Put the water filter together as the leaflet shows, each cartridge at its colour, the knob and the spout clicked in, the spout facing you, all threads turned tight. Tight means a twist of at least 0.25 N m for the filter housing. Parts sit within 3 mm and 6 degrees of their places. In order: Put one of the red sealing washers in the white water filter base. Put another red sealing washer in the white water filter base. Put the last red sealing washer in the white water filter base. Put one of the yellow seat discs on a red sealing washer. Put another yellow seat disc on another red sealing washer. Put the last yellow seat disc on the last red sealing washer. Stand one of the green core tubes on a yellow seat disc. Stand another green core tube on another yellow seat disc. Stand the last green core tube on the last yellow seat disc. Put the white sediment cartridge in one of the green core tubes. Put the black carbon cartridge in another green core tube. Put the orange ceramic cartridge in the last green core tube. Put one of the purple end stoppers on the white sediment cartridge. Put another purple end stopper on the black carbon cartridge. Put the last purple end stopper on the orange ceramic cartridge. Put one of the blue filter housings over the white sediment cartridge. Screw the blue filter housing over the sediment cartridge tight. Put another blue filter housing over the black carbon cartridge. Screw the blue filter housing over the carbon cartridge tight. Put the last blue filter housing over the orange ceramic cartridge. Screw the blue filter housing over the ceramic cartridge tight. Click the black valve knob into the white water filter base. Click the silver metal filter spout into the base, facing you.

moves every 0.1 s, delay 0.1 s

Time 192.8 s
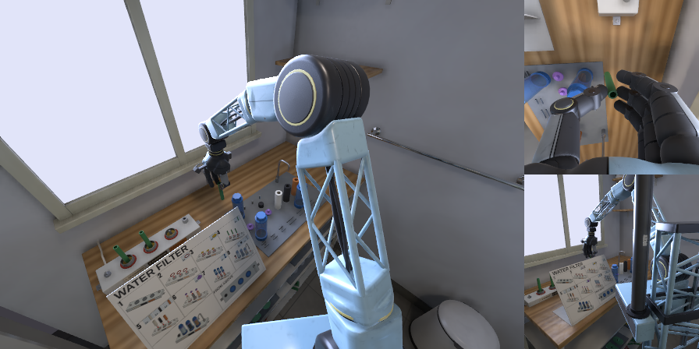C541 R445654413492599509436488576013t500482676i530516677m500518679r470516678e516532330

R440500469501496501500
R443502465500496501500e475506496
R446503462500496501500e476506495
R449505459500497501500e476505493
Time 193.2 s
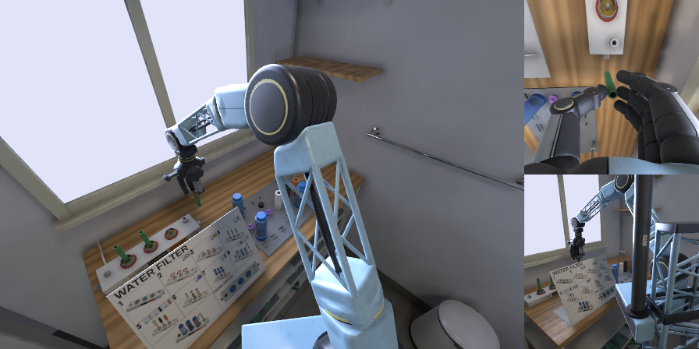C541 R420654400491599509432487572013t500482676i530516677m500518679r470516678e505535328

R451507456500497501500
R460509460500497501500
R470509468500497501500
R482509479
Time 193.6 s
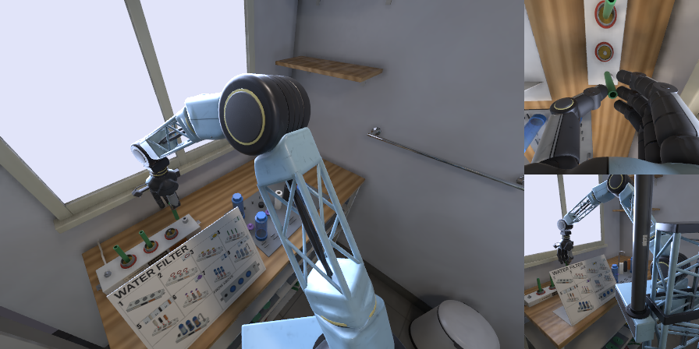C541 R402657384490599509429486569013t500482676i530516677m500518679r470516678e496536325

R490507488500499500500
R496504495
hold
hold
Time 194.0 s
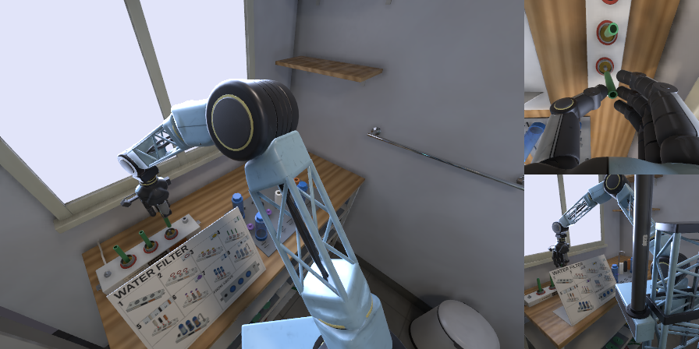C541 R397659380490599509428486568013t500482676i530516677m500518679r470516678e494537324

hold
R499504496
R498507493501500500500
R498508493
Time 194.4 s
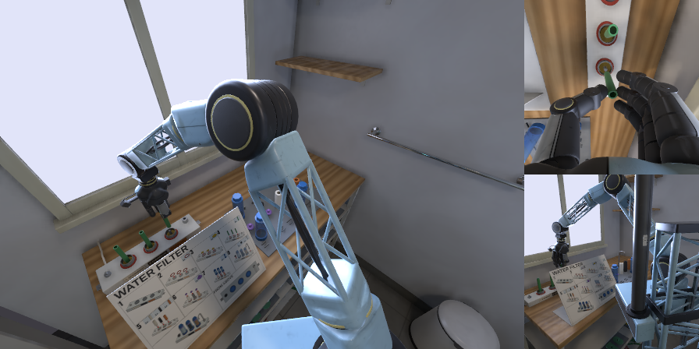C541 R397660379489599509428486568013t500482676i530516677m500518679r470516678e494537324

R499506497
R501507500
R501507502
R501506502
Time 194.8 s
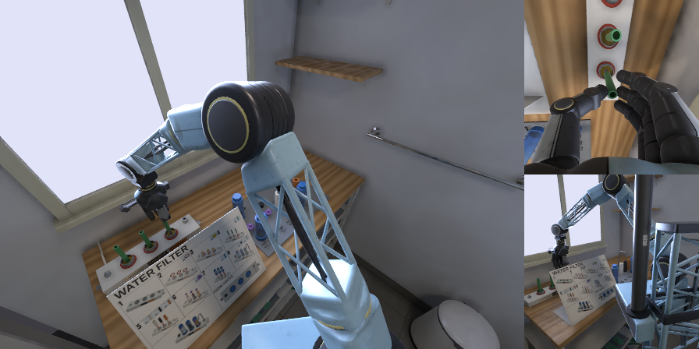C541 R397663378490599510428486568013t500482676i530516677m500518679r470516678e492538324

R501504502
R501504501
R501504500
R501503500
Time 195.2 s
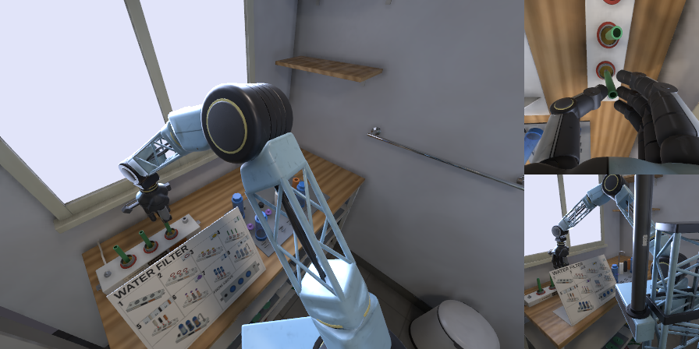C541 R397665378489599510428486568013t500482676i530516677m500518679r470516678e492539325

hold
hold
R500504499
R500508499
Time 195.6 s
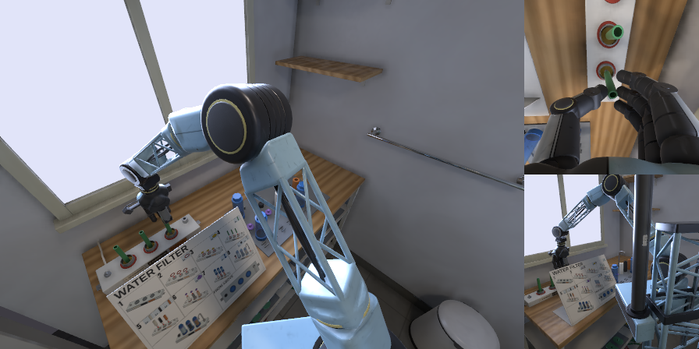C541 R397666378489599510428486568013t500482676i530516677m500518679r470516678e492539325

R500511499
R500510500
hold
R500502500
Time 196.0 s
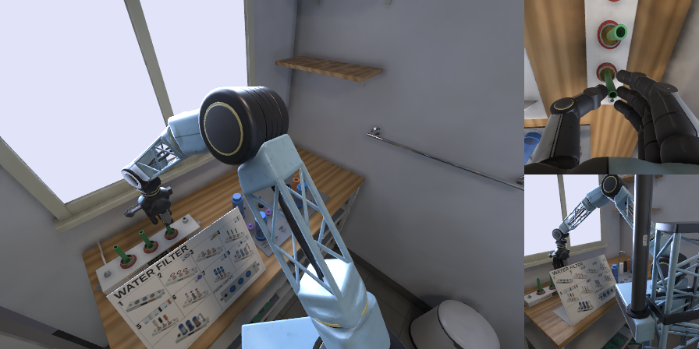C541 R397670378490599510428486568013t500482676i530516677m500518679r470516678e490540326

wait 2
R500499500t500501500m500497499
R500498499t500501500m500499500
Rt500499500i500501500m500501500r500501500
R500498500
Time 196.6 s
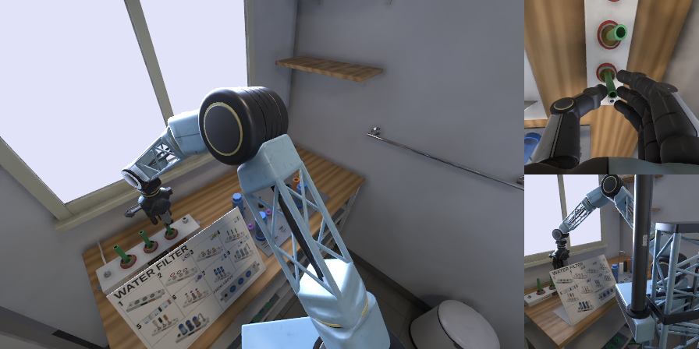C541 R397670378489599510428486568014t500481676i530516677m500519679r470516678e490540326

Rt500499500i500502500m500501500r500502500
R501498501t500498500i500502500m500502500r500502500
R503495501t500495500i500505500m500505500r500505500
R506491504t500491499i500509500m500507499r500509500
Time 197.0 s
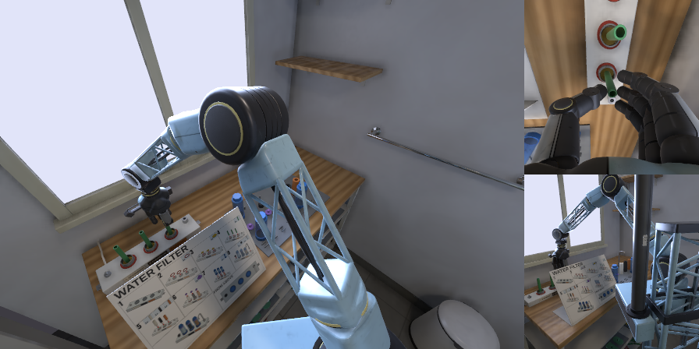C541 R397669378490599510428486568017t500480676i530518677m500520679r470518678e490540326

R514486510t500489499i500512500m500509499r500512500
R524483518t500488499i500513500m500510499r500513500
R537480526t500491500i500509501m500508500r500508501
R545480530
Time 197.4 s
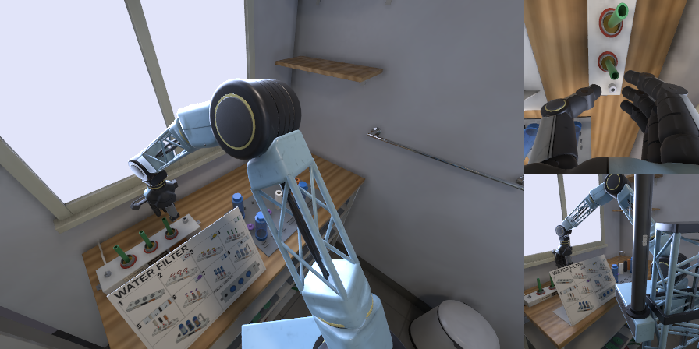C541 R406663385489599510428485568041t500467676i530532678m500531678r470532678e498536325

R551483532i500501500
R553486533r500501500
R555489532
R557491531
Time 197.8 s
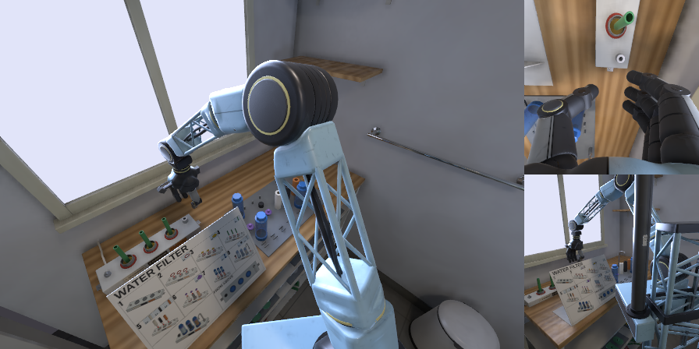C541 R425657396489599510428485568045t500465676i530533678m500533678r470533679e508532326

R558494529
R559496527499501499500
R559498526
R560499524
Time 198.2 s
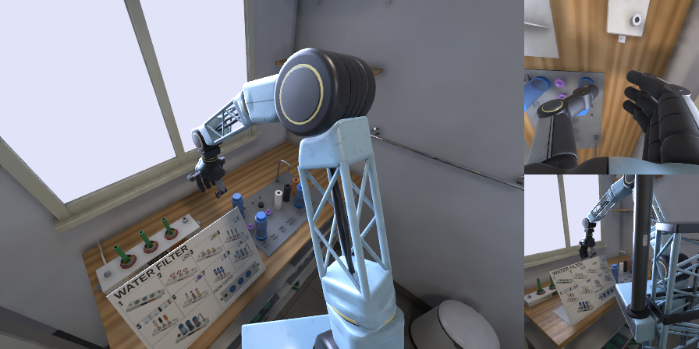C541 R451655408490599509429486569045t500465676i530533678m500533678r470534678e524528326

R561501522
R562502520e530497501
R562505518
R562507517
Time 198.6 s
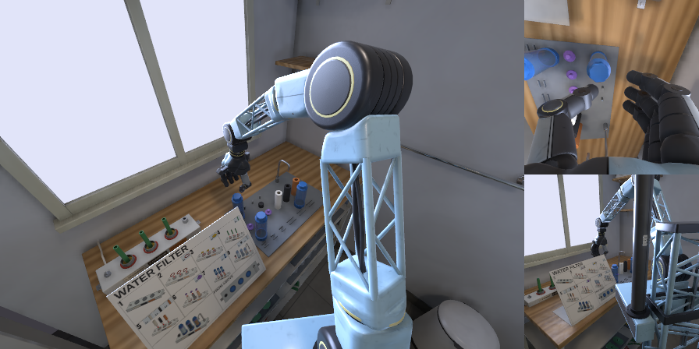C541 R474655415490599509429486569045t500465676i530533678m500533678r470534678e532527326

R561510514
R561514512500501499500
R561517510
R558519509
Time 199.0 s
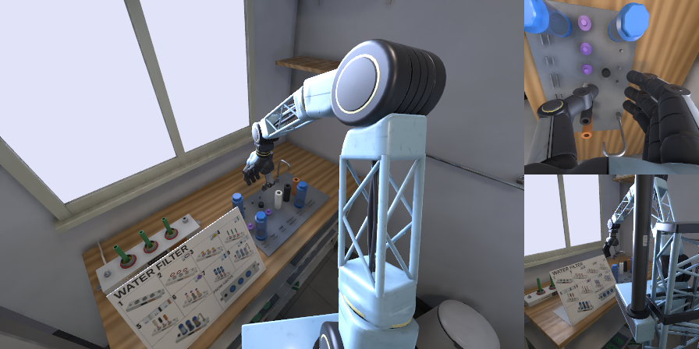C541 R502661421490599509429487569045t500465676i530533678m500533678r470534678e545527328

R550520507
R540519505
R526516502
R515510501
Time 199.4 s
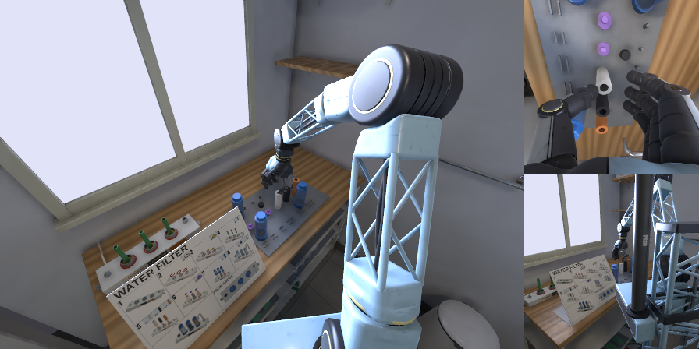C541 R518669423490599509429487569045t500465676i530533678m500533678r470534678e552529330

R506505500
hold
R500500500
hold
R500500500
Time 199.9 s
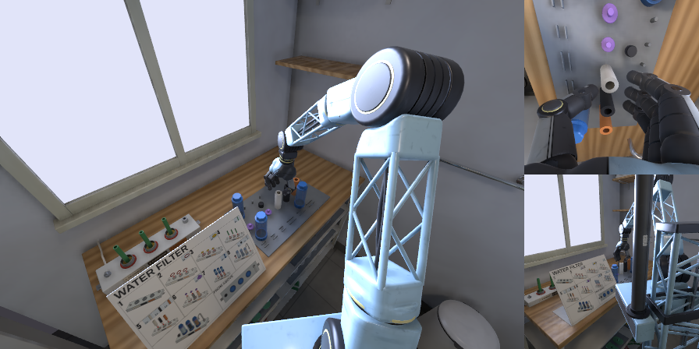C541 R520670423491599509429487569045t500465676i530533678m500533678r470534678e553529331

R499505500
R499512500
R500519500
R500522499
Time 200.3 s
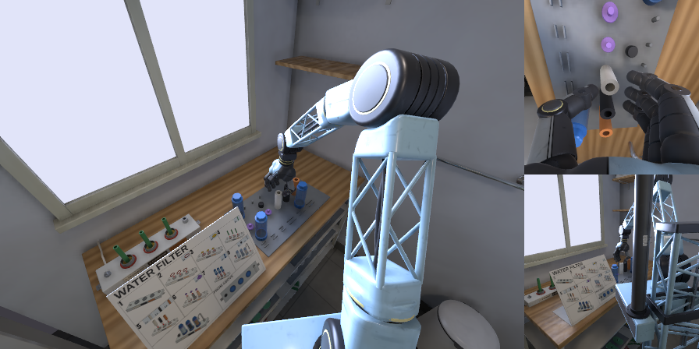C541 R520673423491599509429487569045t500465676i530533678m500533678r470534678e553530332

R500518499
R500511499
R500504500
R500501500
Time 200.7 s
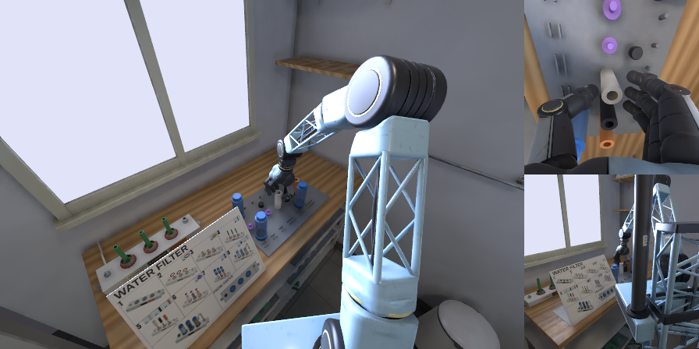C541 R520679423491599509429487569045t500465676i530533678m500533678r470534678e553533336

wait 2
Rt500503500i500497500m500496500r500496500
Rt500507500i500494500m500493500r500492500
Rt500510500i500491500m500490500r500489500
Rt500505500i500496500m500495500r500494500
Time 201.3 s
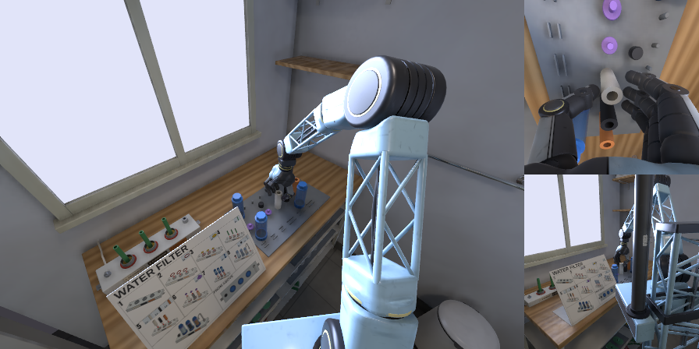C541 R520679423491599509429487569037t500468676i530530678m500529678r470529678e553533336

Rt500499500i500496500m500499500r500495500
Rt500501499i500501500m500498499r500499499
Rt500505499i500499500m500496499r500498499
Rm500497499
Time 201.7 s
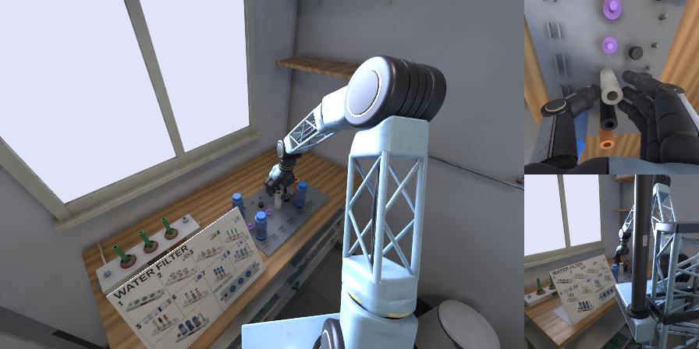C541 R520679423491599509429487569033t500470676i530526678m500527678r470523678e553533336

R500499500
R500496500m500496499
R500490500r500499500
R500481500m500495499
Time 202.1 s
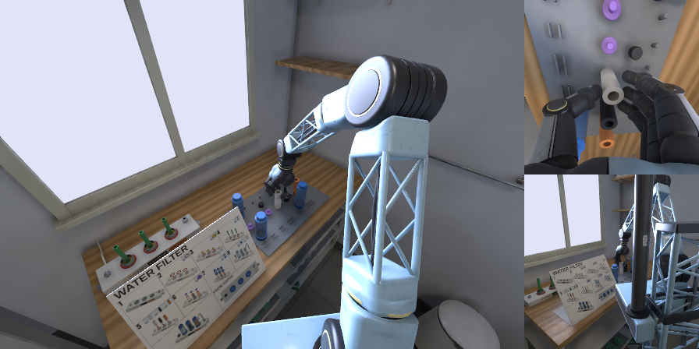C541 R520678423491599509429487569033t500472676i530525678m500528678r470523678e553532335

R500476500
R500477500
R500484500
hold
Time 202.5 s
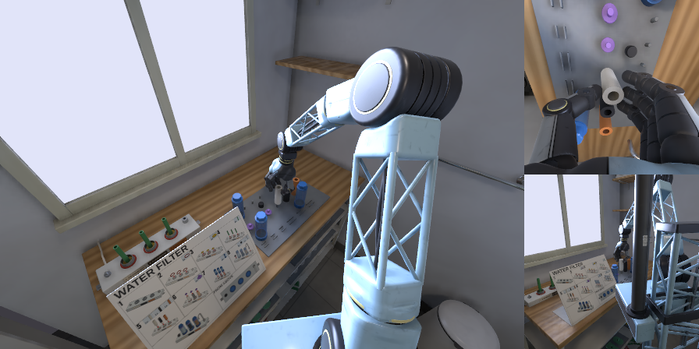C541 R520670423491599510429487569033t500472676i530525678m500528678r470522677e553529331

hold
R500500500
hold
R498497498
R494492495
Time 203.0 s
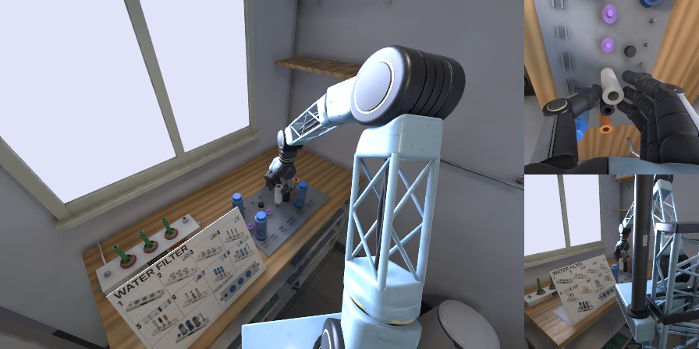C541 R520669423491599509429487569033t500472676i530525678m500528678r470522677e553529330

R486483489500499500500
R478474483500498500500
R469466476500497500500
R462460471500497500500
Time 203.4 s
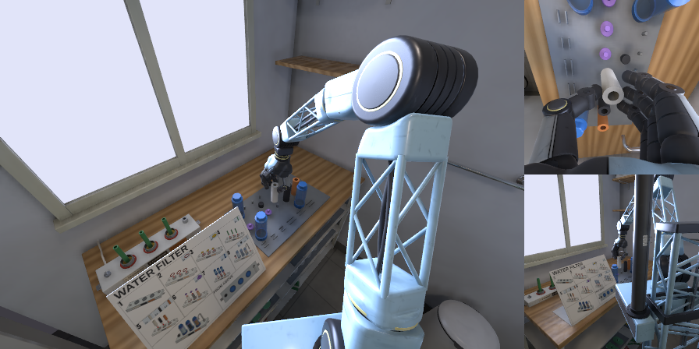C541 R511659416491599509427487568033t500472676i530525678m500528678r470522677e549524322

R455459468500497500500
R452463467499496500500
R449469466499496500500
R447475466499495500500
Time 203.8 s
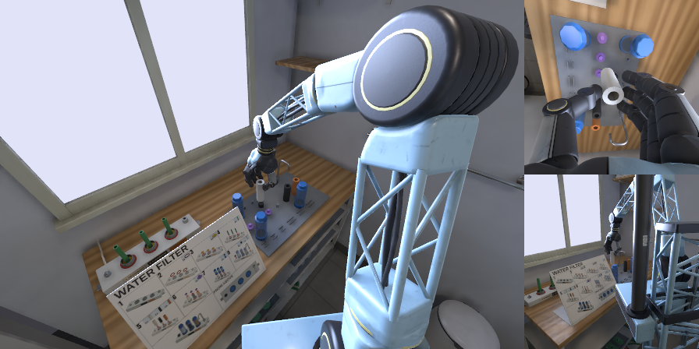C541 R492644403490599509424487564033t500472676i530525678m500528678r470522677e543517308

R444481465500495501500
R442488465500495501500
R441493465499496500500
R439497466499495500500
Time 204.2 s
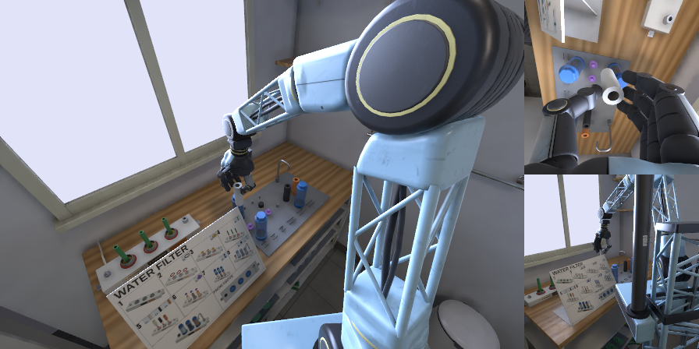C541 R472639391490599509421486559033t500472676i530525678m500528678r470522677e538515303

R438499468500495501500e485503506
R438499469500495501500
R438500470500495501500
R436500471500495501500
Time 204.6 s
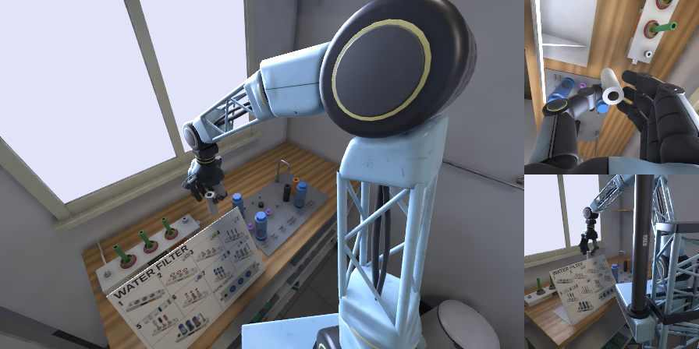C541 R446638378489599508417487554033t500472676i530525678m500528678r470522677e531516304

R436500472500495500500
R436499474500495500500
R435500475500496501500
R434501476500496501500
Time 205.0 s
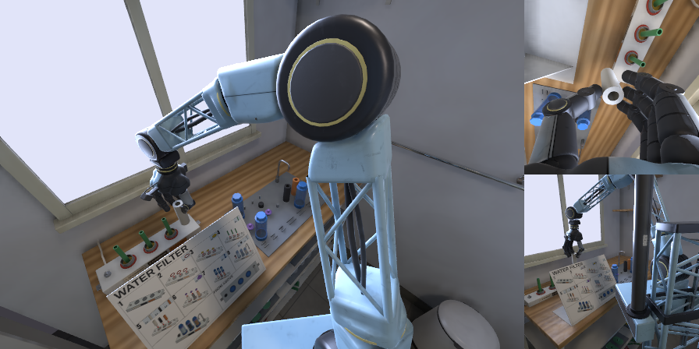C541 R420638368489599507413487548032t500472676i530525678m500528678r470522677e520520310

R434500477500495501500
R434500478500495501500
R434500480500495501500
R435501481500495501500
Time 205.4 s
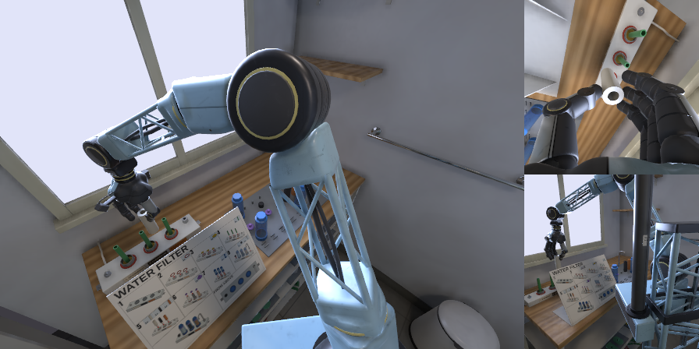C541 R393638359488599506410487542032t500472676i530525678m500528678r470522677e504528316

R440503484501496501500
R449505487501497501500
R463505491501497501500e474520506
R478505495500498501500
